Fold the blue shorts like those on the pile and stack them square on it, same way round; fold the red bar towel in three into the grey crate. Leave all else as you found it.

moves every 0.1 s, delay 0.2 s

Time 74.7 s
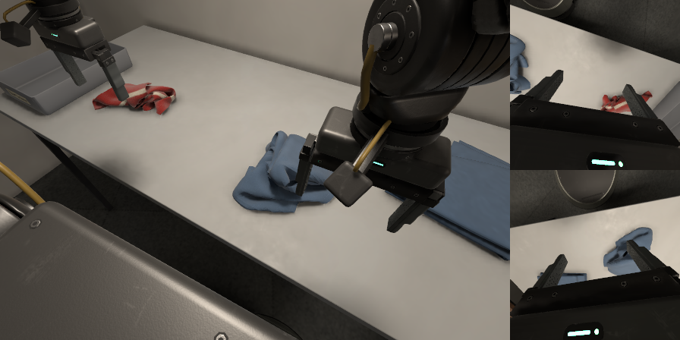C552 R530572290500600500410500544110e589489272 L421574358500600500410500544110e385492308 E526552

hold
R504500501
R510500502
R522500504500501500500
R535499506500502500500e527500486
R544499508500503500500e530495478
R547499509500503500500e530495476
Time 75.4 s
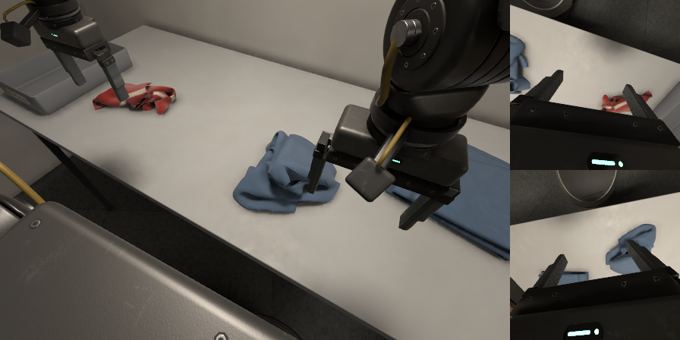C552 R538572292500600500411500545110e596489269 L421574358500600500410500544110e385492308 E526552

R547499509500503500500
R547499510e528502480
R548500510500502500500e522497476 L500500500
R549499510500503499500e519497477
R544499508e517500482
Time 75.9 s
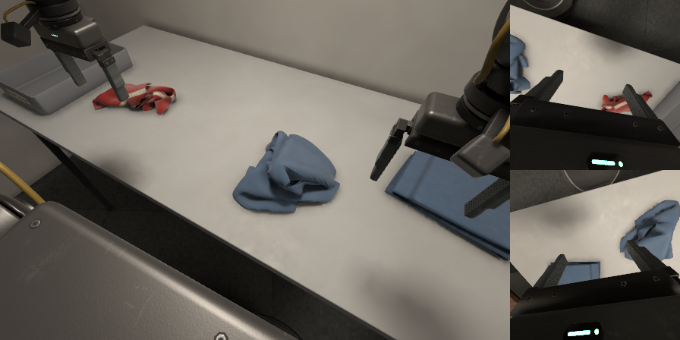C552 R562572297499600500413500549110e610489257 L421574358500600500410500544110e385492308 E526552

R535499507501502499500
R528500506e506496488
R526501506500502500500e486475480
R526500506e463457474
R527498505500502500500e452456477
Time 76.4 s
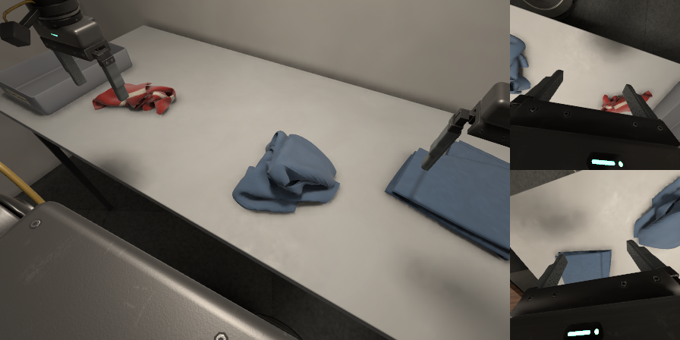C552 R580572301500600500414500552110e614485249 L421574358500600500410500544110e385492308 E526552

R525497504e459469486
R518499503501502500500e477485494
hold
R503501500
hold
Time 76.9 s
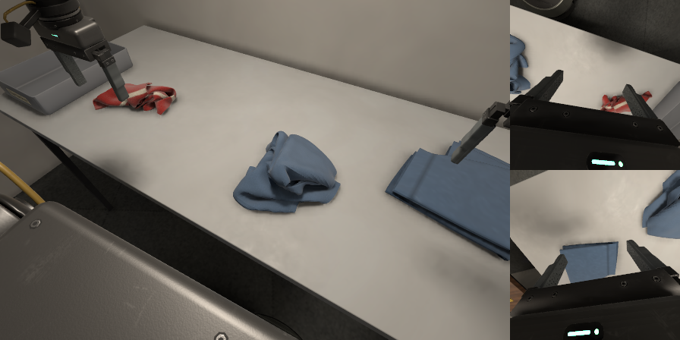C552 R590571303500600500416500554110e599472242 L421574358500600500410500544110e385492308 E526552

hold
hold
hold
E490499
E465496
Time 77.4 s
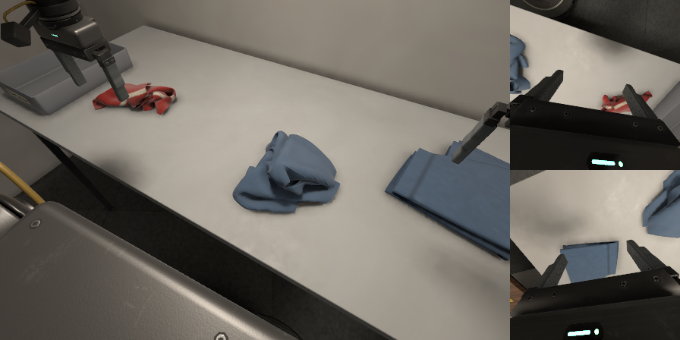C552 R590571303500600500416499554110e599472242 L421574358500600500410500544110e385492308 E526552

E431493
E403490
E391488
E399489
E427492
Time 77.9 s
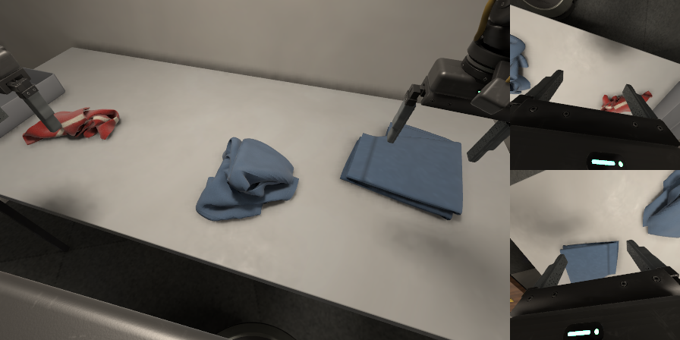C550 R560572328500600500403499523110e589473274 L382575324500600500401500511110e366493264 E507550

hold
hold
hold
hold
hold
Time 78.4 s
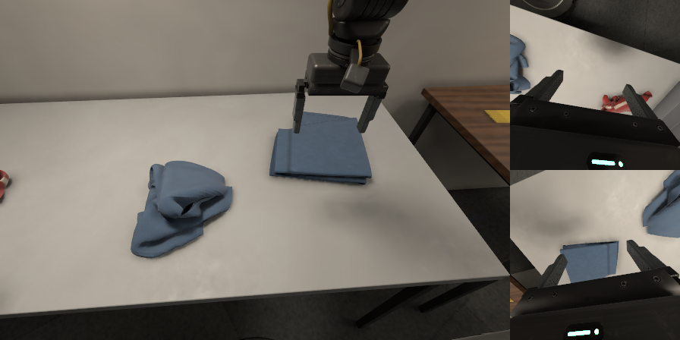C548 R533573339499600500400499497110e575473295 L362575291500600500401500486110e361494229 E492548

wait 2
E507499
E527496
E556492
E588487
E618483
E641479
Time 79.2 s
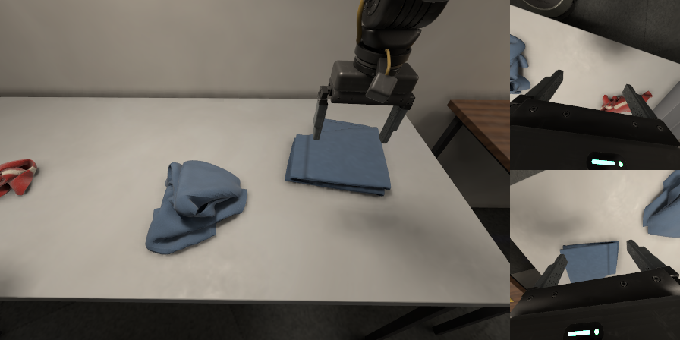C547 R553573331499600500401499516110e585474280 L376576314500600500400500504110e363494254 E503546

E657477
E664476
E662476
E650478
E630481
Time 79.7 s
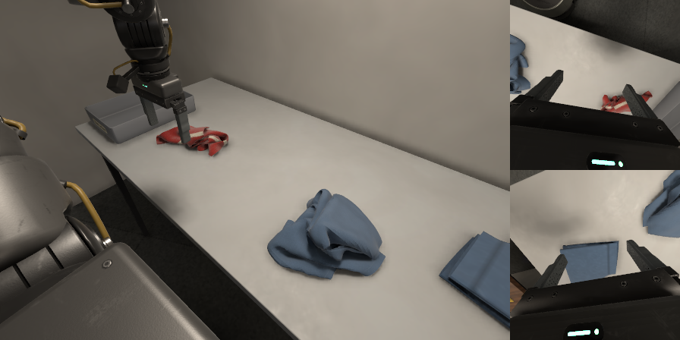C540 R611576261500600501443499582110e596476202 L475578377500600500433500575110e423497344 E549540

E604485
E571489
hold
hold
hold
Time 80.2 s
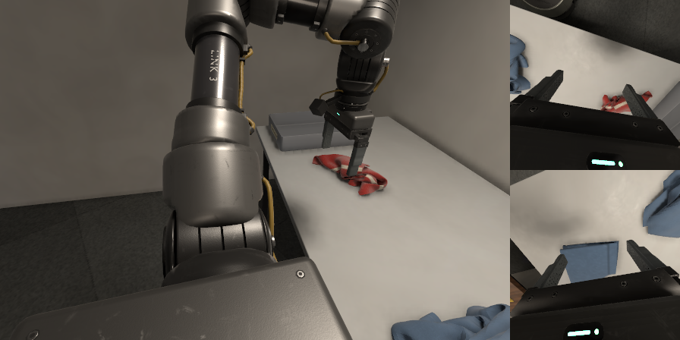C536 R613577202500600501490499600110e571478158 L552580369500600500478500598110e490499366 E578535

hold
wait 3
E495501
E477505
E449511
E416518
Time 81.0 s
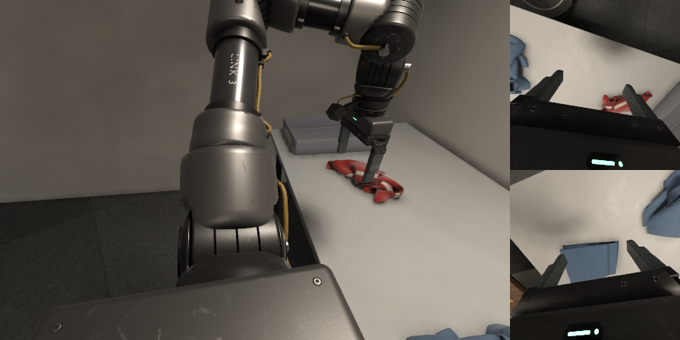C535 R612578200500600501493499600110e569478156 L555580368500600500481500598110e493499366 E579535

E385525
E361530
E345533
E341534
E345533
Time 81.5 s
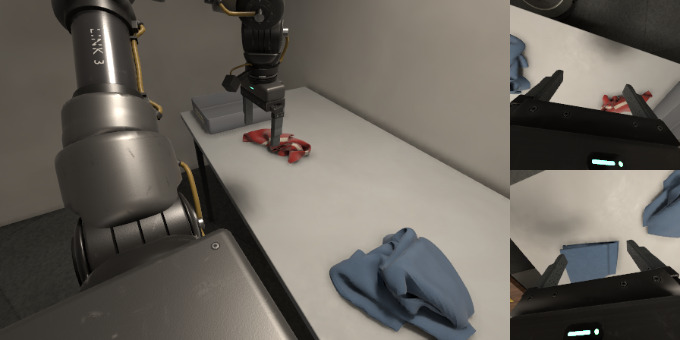C542 R611575259500600501445499583110e595476200 L479578377500600500435500576110e426496346 E550541

E360530
E384524
E416517
hold
hold
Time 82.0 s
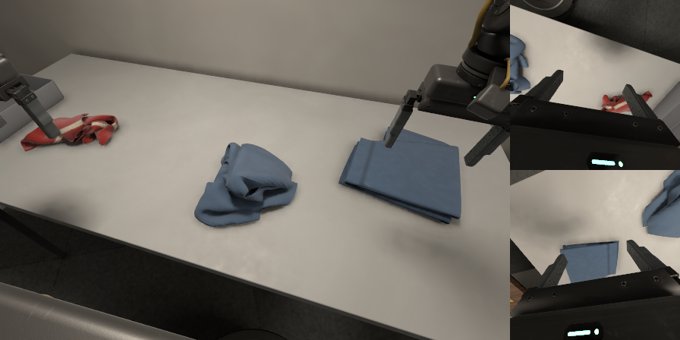C550 R565572325500600500404499528110e591473269 L388575330500600500401500516110e368493272 E510550

hold
hold
hold
hold
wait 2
B500500505
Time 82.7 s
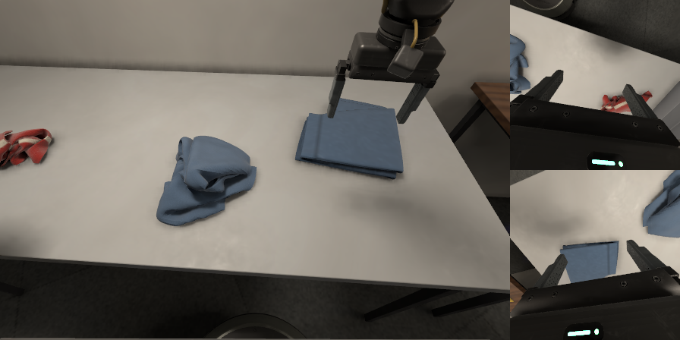C552 R548571335499600500401499511110e583472284 L372574310500600500400500500110e363492249 E500552

B500500512
B500500521
L499500499 B500500529
B500500537
R499500500 L499500499 B500500545
R499500500500499499500 B500500552
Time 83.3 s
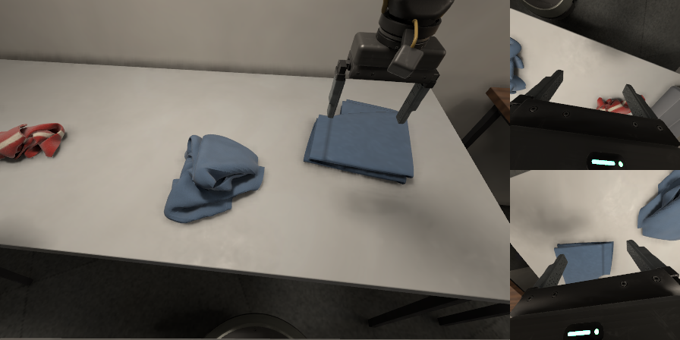C552 R548571335499600500401499511110e583472284 L372574310500600500400500500110e362492249 E500552

B500500558
L499500499 B500500564
R499499500 B500500569
B500500574
B500500579
